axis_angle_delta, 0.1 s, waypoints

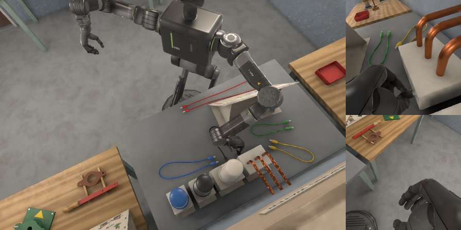R 274 -411 1202, -22 42 -88, 84 -38 -39, 28, tips 15 25 124, 21 69 125, 4 68 125, -12 69 122, -28 71 110. L 372 484 887, 25 32 -91, 83 -55 4, 0, tips 13 -39 123, 15 -64 126, 7 -45 62, -10 -43 55, -22 -42 51. Base. Camera 777 372 2089, -34 -24 -91, -47 88 -6

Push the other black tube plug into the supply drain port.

right position: 0.2 0.1 0.0; rotation: -0.22 0.92 0.32 0.4; gripper: 2.8; thumb: 0.0 -0.1 0.0; index: 0.0 0.0 0.0; middle: 0.0 0.0 0.0; ring: 0.0 0.0 0.0; little: 0.0 0.0 0.0
left position: 0.7 0.8 0.1; rotation: 0.60 -0.79 -0.15 0.6; gripper: 0.0; thumb: 1.0 -3.8 -2.2; index: 0.9 4.2 -2.3; middle: 0.0 0.0 0.0; ring: 0.0 0.1 0.1; little: 0.0 0.1 0.0
base: 0.0 0.0 0.0
